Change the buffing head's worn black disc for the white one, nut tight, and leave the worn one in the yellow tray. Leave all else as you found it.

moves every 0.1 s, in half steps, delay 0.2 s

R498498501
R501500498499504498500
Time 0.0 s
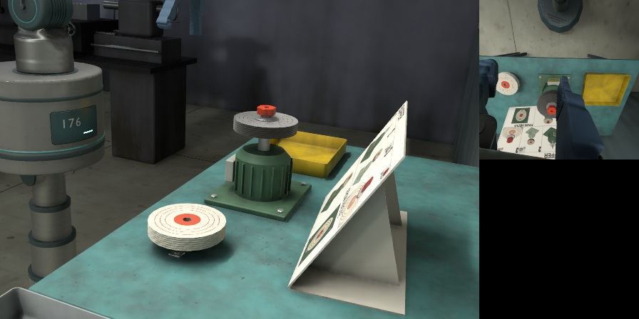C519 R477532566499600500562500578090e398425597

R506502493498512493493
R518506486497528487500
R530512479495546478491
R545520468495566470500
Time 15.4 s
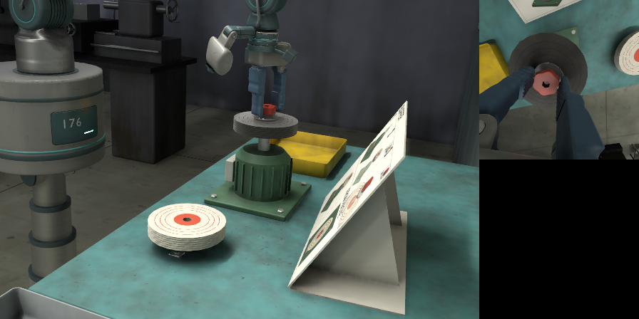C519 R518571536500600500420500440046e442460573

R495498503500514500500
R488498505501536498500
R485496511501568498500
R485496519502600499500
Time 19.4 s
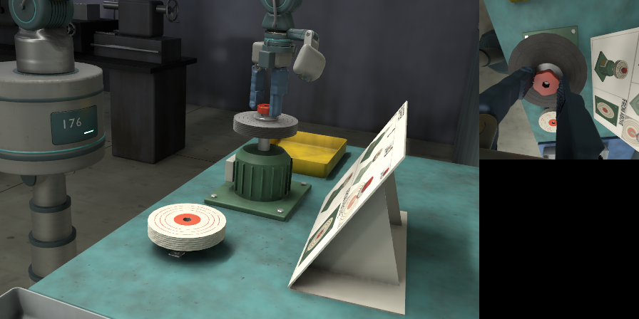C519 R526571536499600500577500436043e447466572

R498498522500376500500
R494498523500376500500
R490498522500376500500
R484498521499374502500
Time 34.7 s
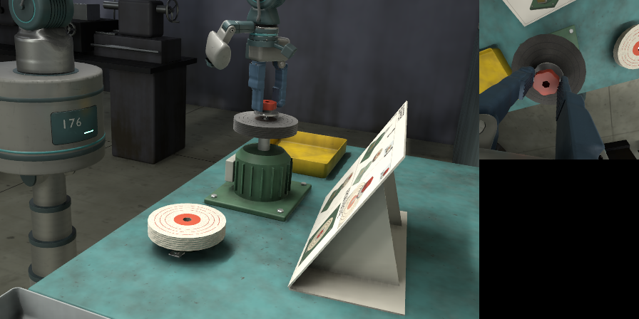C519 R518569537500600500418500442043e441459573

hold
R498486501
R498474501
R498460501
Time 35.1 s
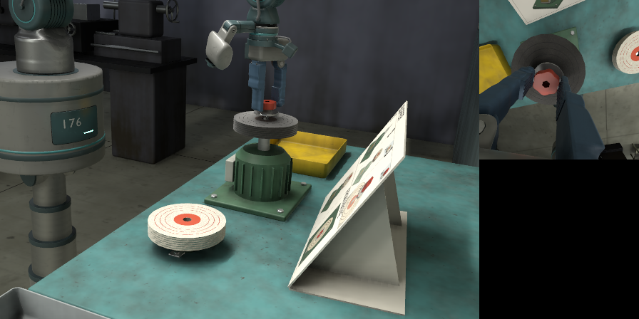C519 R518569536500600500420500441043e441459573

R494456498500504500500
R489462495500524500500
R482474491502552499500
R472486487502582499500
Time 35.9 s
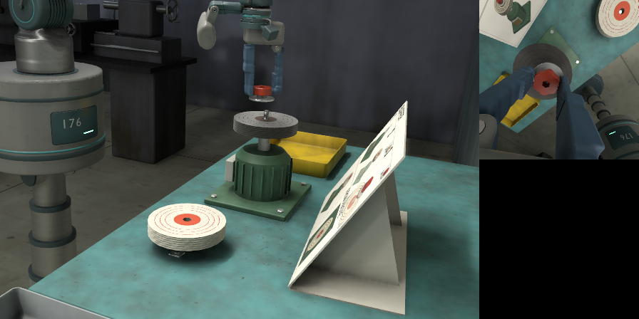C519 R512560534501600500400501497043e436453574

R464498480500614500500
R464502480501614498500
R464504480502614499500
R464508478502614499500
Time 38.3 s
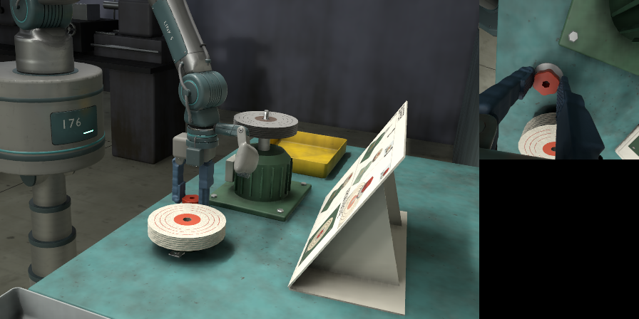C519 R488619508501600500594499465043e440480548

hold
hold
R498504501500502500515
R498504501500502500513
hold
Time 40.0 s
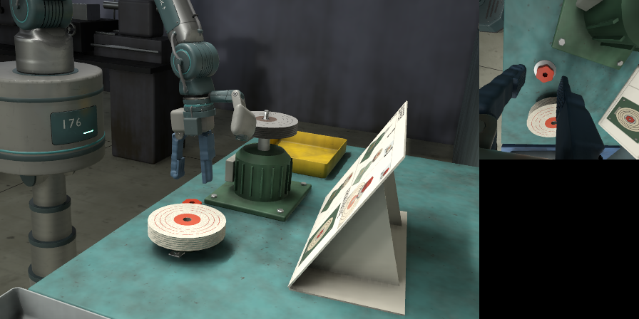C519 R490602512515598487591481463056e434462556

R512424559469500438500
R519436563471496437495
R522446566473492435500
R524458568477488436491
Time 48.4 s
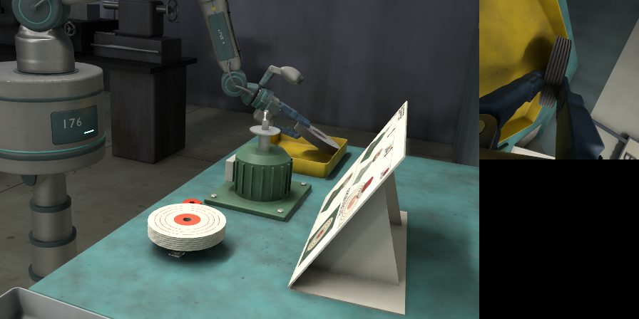C519 R559601619587549503549413502026e463481614

R498512499499500537540
R498518499499500537500
R498514501500500525500
R496504499499500510516
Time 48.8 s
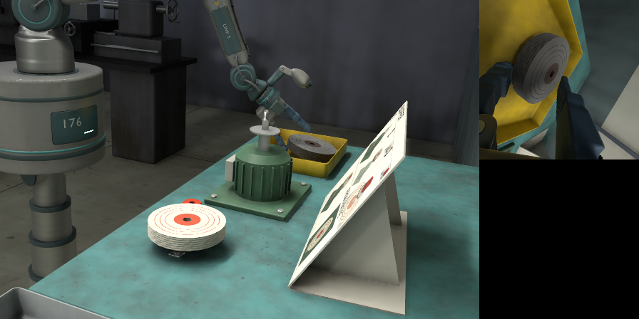C519 R559605619576565503565424502074e462480614

hold
hold
hold
hold
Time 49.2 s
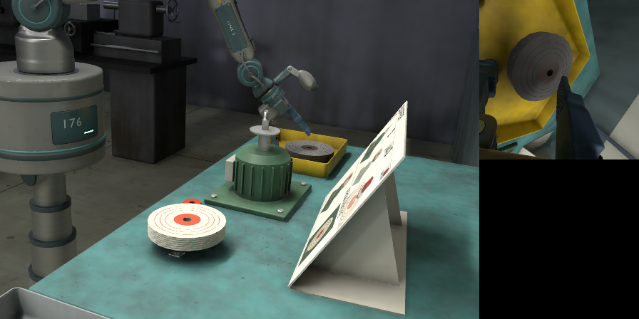C519 R559606619570571503571429503090e462479614

hold
R498484501501500498500
R498468499501500496500
R495438497500500492500
R487420486501502490493
R462422457501506490500
R435442423500510492486
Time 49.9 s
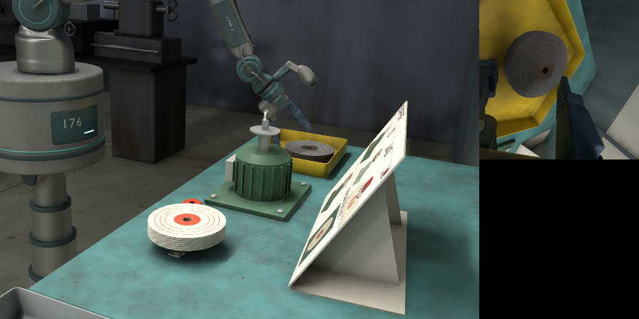C519 R559601619572569503569428502090e460476613

R415464399500514492500
R408478393500516494493
R406486391499516496500
R406488391499518496493
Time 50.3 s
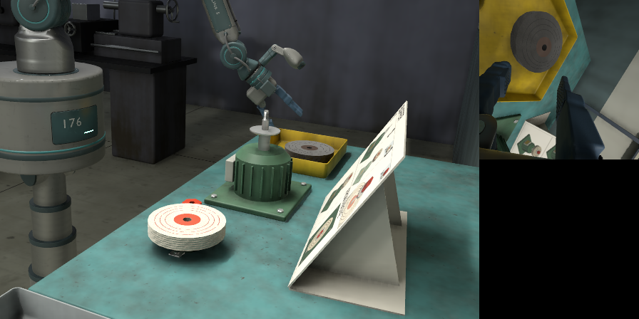C519 R548589606577564499564423498076e453463607

R407488389499520496500
R405488390499520496493
R405486389499522496500
R405488389499524496493
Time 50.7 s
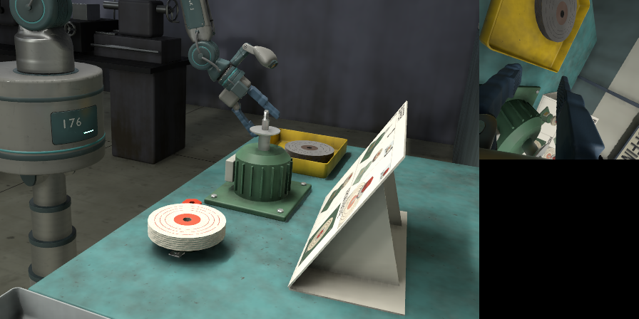C519 R530586585578561490561421491062e447457596

R407492387497524495500
R408498385496524493496
R410504384494526490500
R413510382495528488500
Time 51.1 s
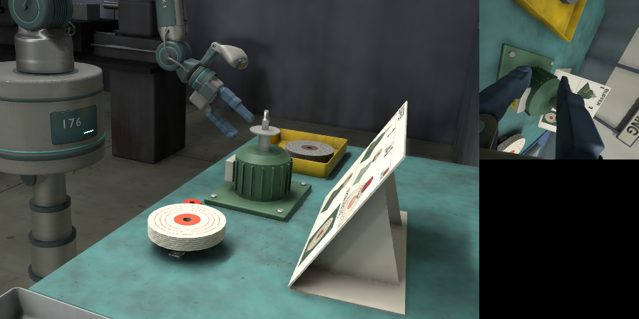C519 R512584563578559478556419483048e441453584

R415514381491530485500
R418520379490530483500
R422526380488528482500
R424530379487528480496
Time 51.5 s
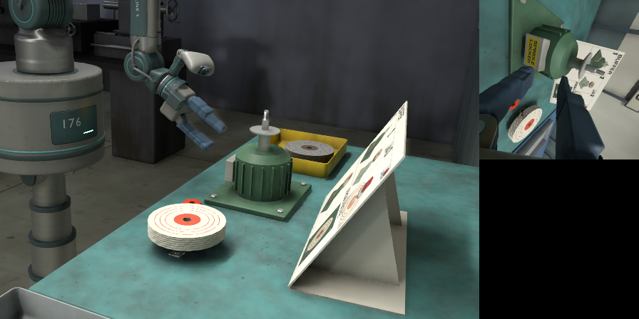C519 R495586539577551462546414476044e438458568

R424530381485528479500
R423532383484528481495
R429534391484526483500
R439540401484522483500
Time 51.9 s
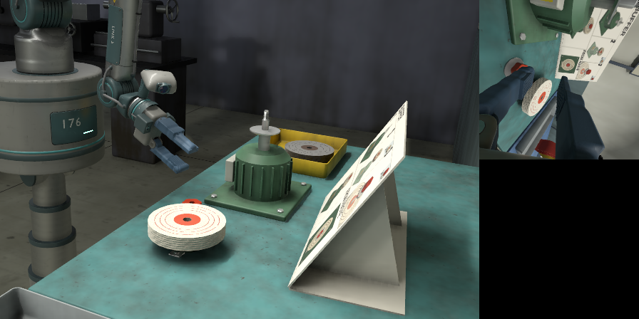C519 R480592515574537444529407477040e435473548

R459552427484516483500
R478562451485512486500
R494554476488506491500
R500536492491504494500
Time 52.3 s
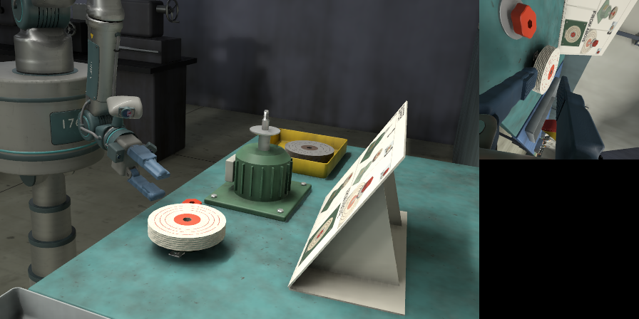C519 R469600495568522430515402484039e430491532

R500516500
hold
hold
hold
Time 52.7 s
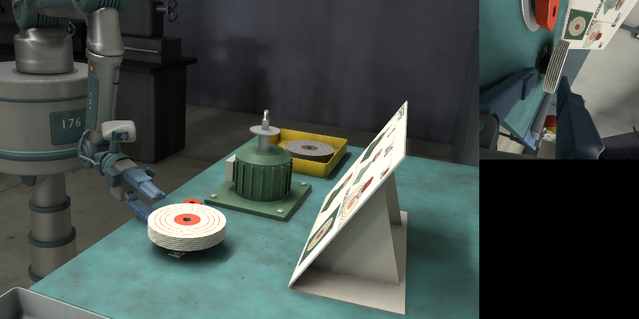C519 R468609492567514427509401489039e431505529

hold
hold
R503498505
hold
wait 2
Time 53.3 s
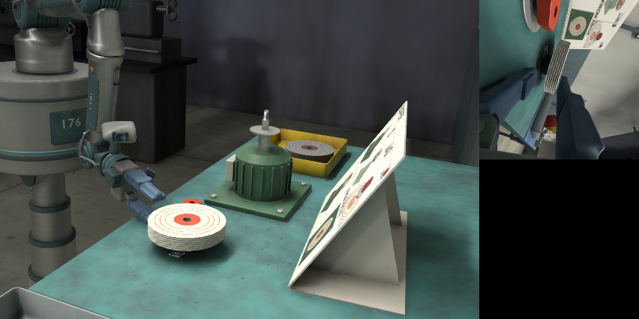C519 R468609492567514427509401489039e431505529

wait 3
R509496488498500499500
R521496474497500497500
R533496461495500497500
R538496458497500497500
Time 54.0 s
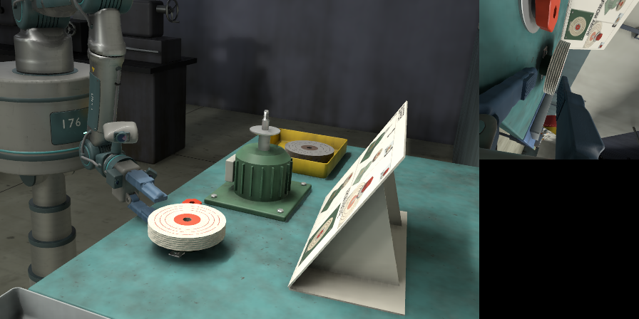C519 R470609490567514427509401490039e432506529

R531500467
R519504482
R505504495
hold
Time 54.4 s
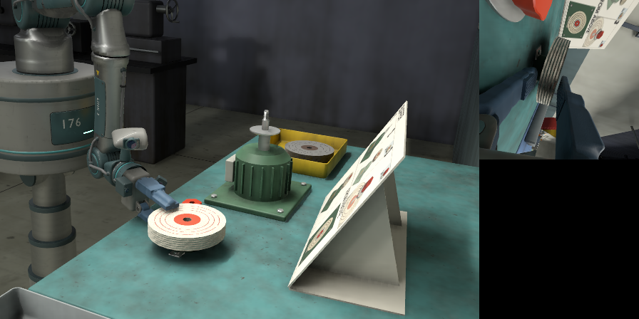C519 R476609483567511427507401492039e432507530

hold
R499498502498500499461
hold
hold
hold
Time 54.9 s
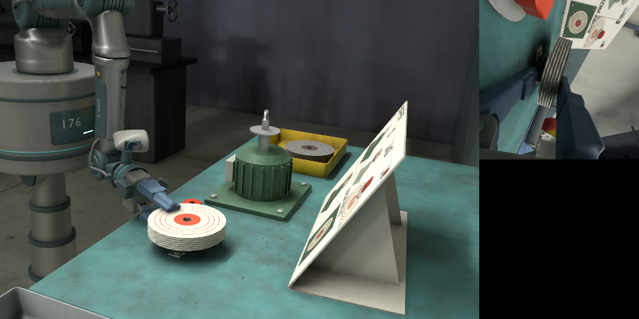C519 R477610482567511427507401492037e432508530

hold
hold
R499486502
R499470502
R499444502
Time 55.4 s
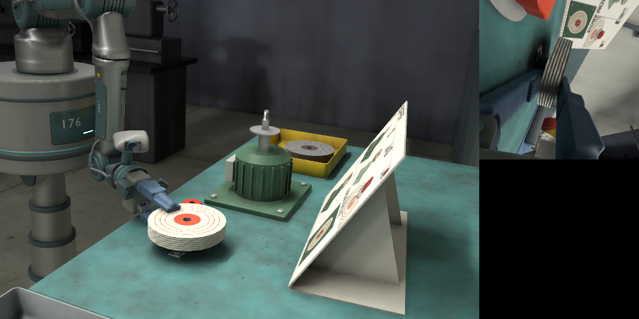C519 R477610482567510427507401493027e432508529

R500424506
R507408514499496498500
R515398529499494498500
R532398554498488499500
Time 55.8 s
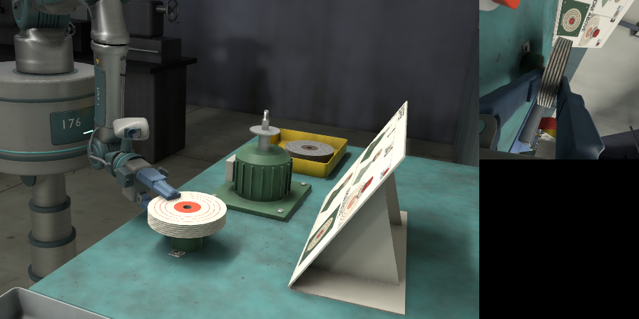C519 R477601482567511427508401492027e431499531

R548402579498482499500
R554408593498480499500
R555410597499478498500
R558416602497476497500
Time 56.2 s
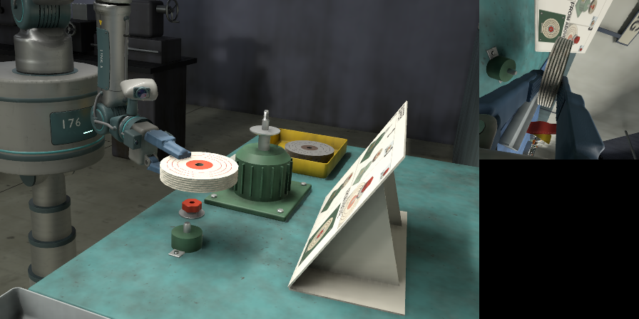C519 R482582492572511432508401492027e431480539

R560424604497474497500
R564438610499472498500
R565448614499472498500
R565462614498472499500
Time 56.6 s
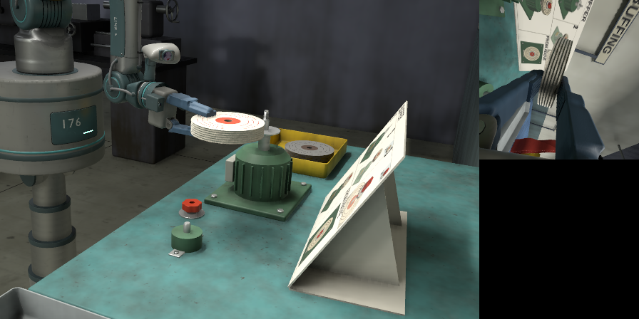C519 R494566511582510444509401495027e433464553

R561472609498474499500
R549486589499478498500
R536498567499482498500
R519512538
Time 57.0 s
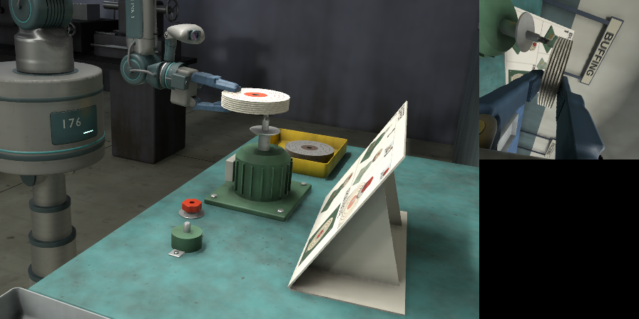C519 R507558534591510460510401497027e436457566

R506518516
R499516504
hold
hold
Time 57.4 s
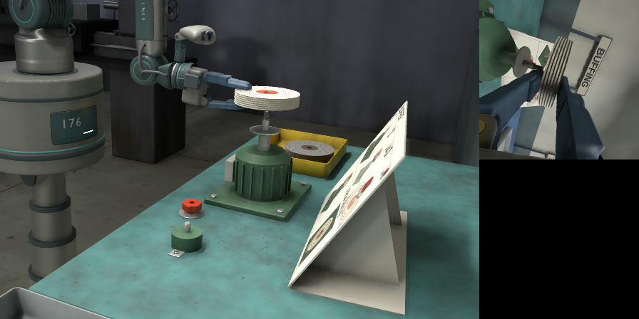C519 R512560543594509467509400498027e440459570

hold
hold
hold
R496496499
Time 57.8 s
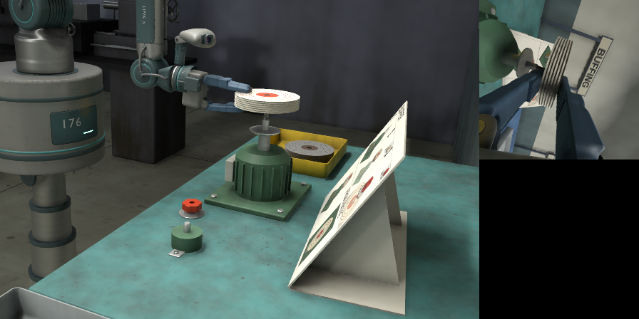C519 R512561543594509467509400498027e441460569

R494496498
hold
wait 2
R500510500501498498500
R502524501499498496500
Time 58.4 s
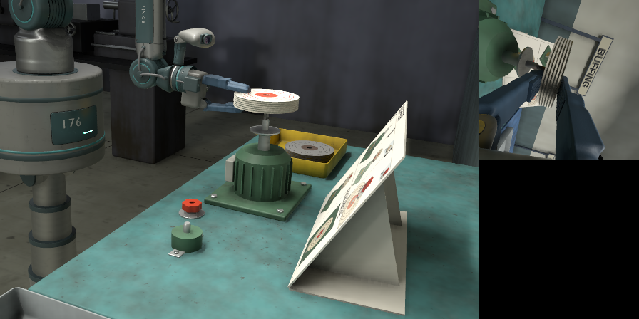C519 R512561543594509467509400498027e441460569

R502534501
R500534500
R498530501500500500500
R496524501
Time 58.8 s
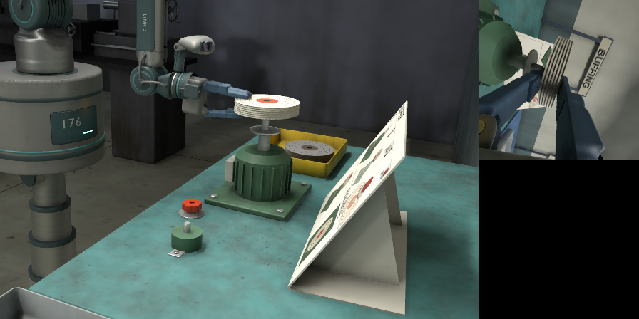C519 R512565543594508468508400498027e444466567

R498512501
hold
hold
hold
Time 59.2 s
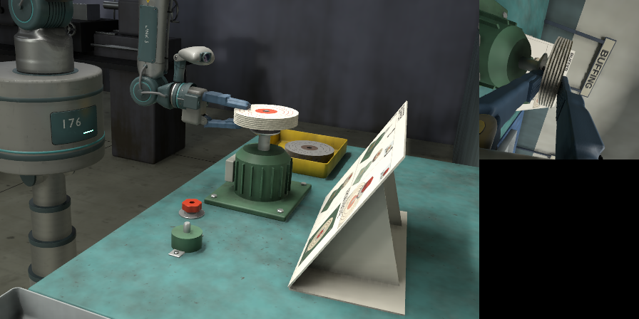C519 R512571543594508468508400498027e446471565

hold
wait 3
R499504502
R499512502
R499520502
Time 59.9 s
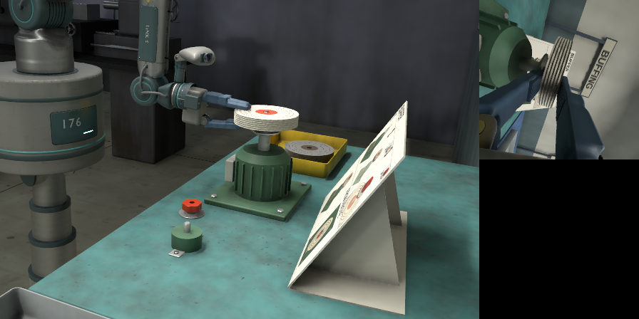C519 R512571543594509468509400498027e446470566

R500520500
R500512500
hold
hold
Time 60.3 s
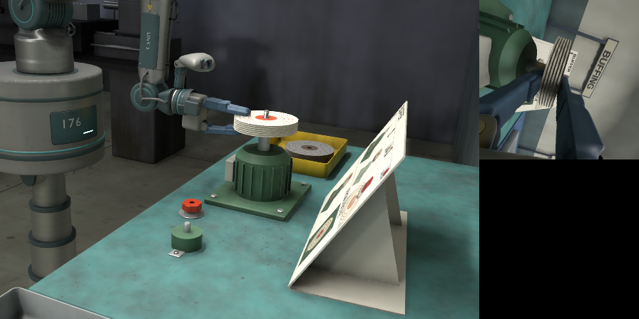C519 R512575543594508468508400499027e448474565

R499500502500500500515
hold
hold
hold
R498498501
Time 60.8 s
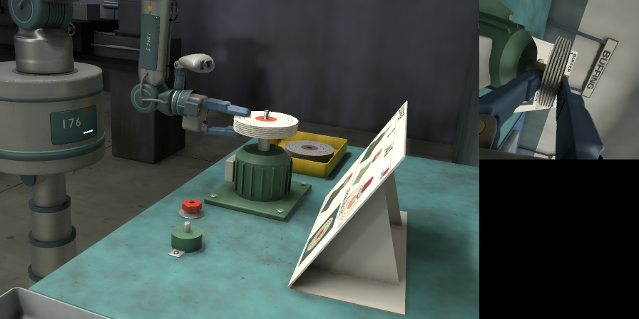C519 R512575543594508468508400498038e449475565

R495490503
R481486508
R459490514501500502500
R441496520501502504500
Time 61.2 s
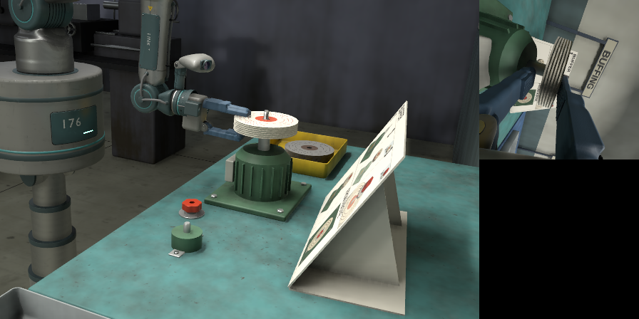C519 R512574543594508468508400498042e448474565

R434500522501502504500
R446504511502504509503
R466512489504506517500
R480518464507510531506
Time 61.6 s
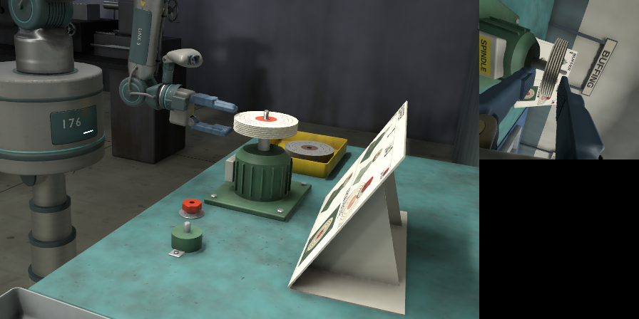C519 R503573546594510467510401498042e447472564

R481528445509516546500
R478536434514518557506
R475542429519518563500
R475544427522516566500
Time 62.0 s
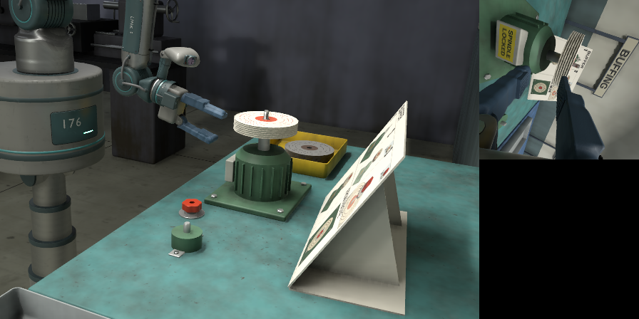C519 R497578541587530462529405493050e441464565

R477546430526512567500
R479548437528506565500
R483548440530502566500
R484550444535500565503
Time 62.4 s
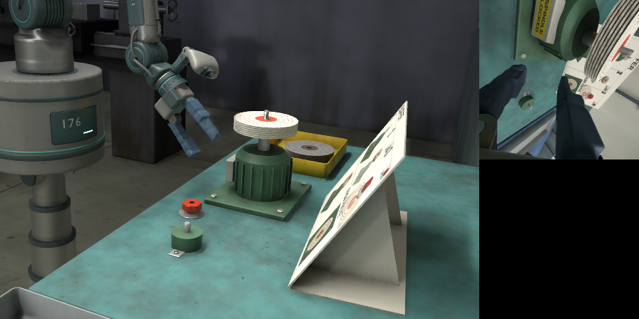C519 R493587526562568461565428476056e430452567

R489548448538496561500
R487548453537494555500
R486544457534494546500
R491538473524496533500
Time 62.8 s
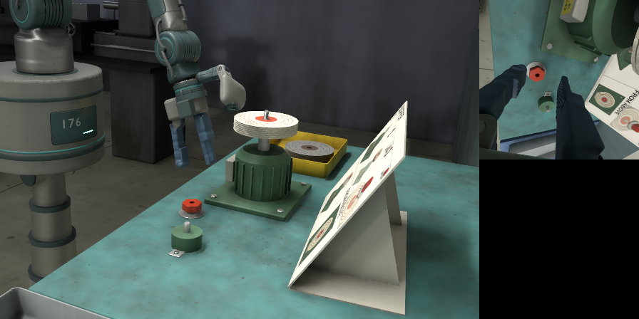C519 R491597515526595481588469465057e431457560

R493532486516498519500
R495522497506498508500
hold
hold
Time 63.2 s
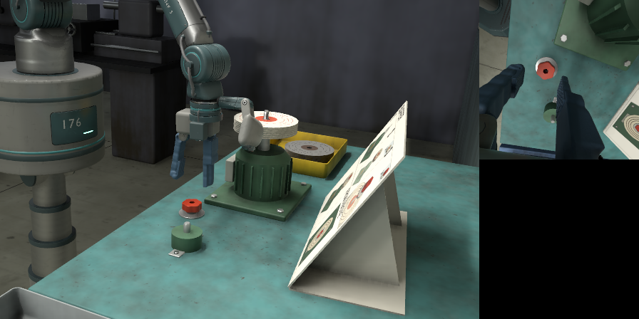C519 R490605508501600500594498465059e437472551

hold
R499498502
hold
R499500502
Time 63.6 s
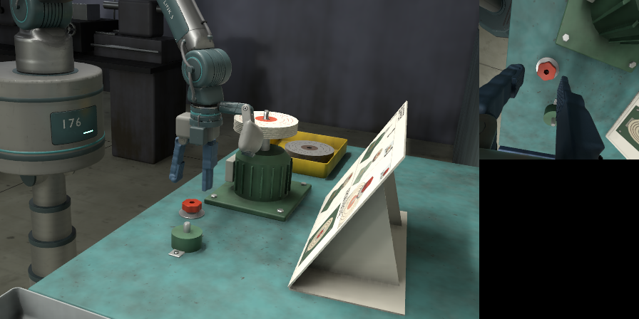C519 R490607508501600500594499465059e438473550

hold
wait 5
R497516503500502500500
R495536503
R493556502499502502500
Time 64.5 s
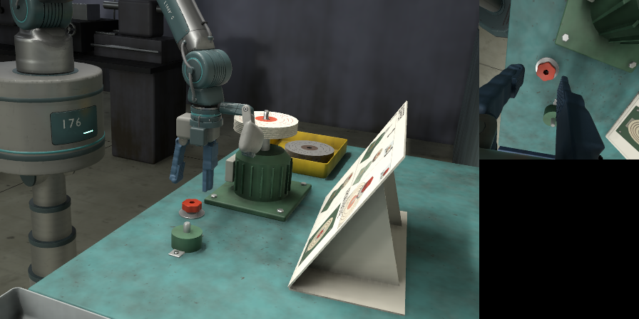C519 R490607508501600500594499465059e438474550

R496558501
R493546504
R493526504
R493508504
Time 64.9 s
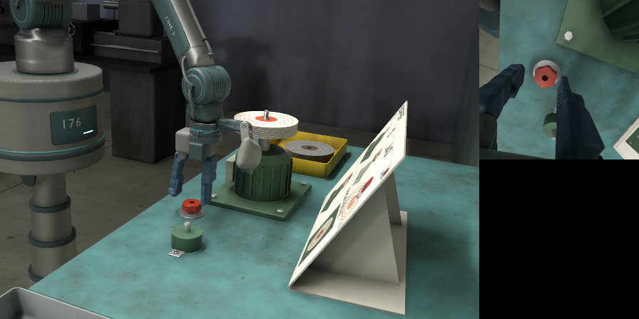C519 R489617508500600500593500464059e440480548

R495502503
hold
R499498502500500500460
R499498502500500500460
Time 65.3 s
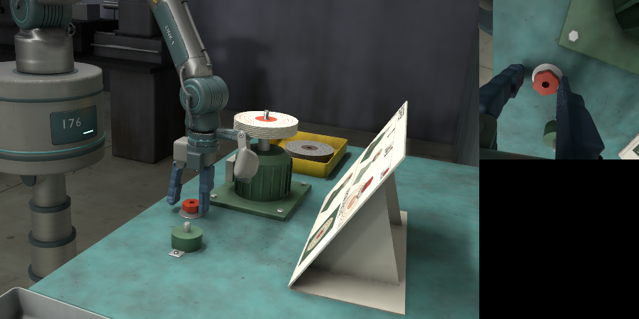C519 R488621508500600500593500464059e441482548

R498498501500500500460
R498498501500500500460
R498496501500500500490
R499496502500500500490
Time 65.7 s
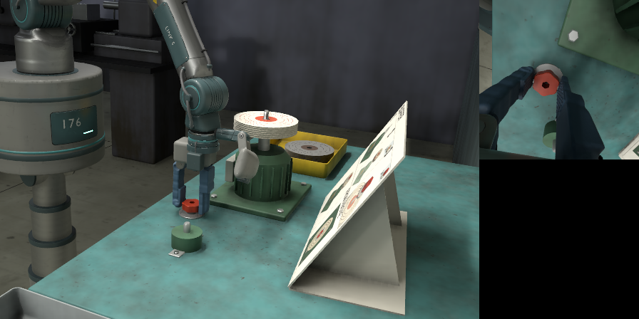C519 R488621508500600500593500464043e441482548

R499496502500500500490
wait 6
R498496501
hold
hold
hold
R498484501
R498470501
R498444501
R498420501
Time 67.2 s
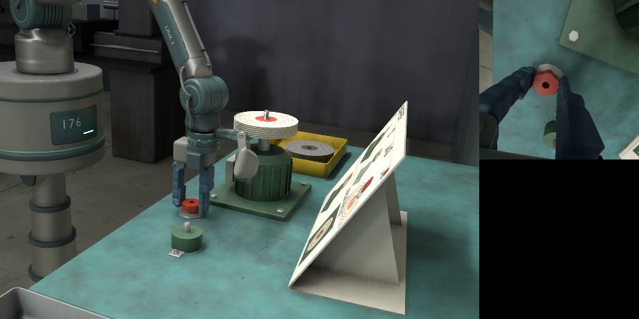C519 R488620508500600500593500464043e441482548

R499392502500498500500
R501376504500490500500
R507372514499462502500
R512378526501430502500
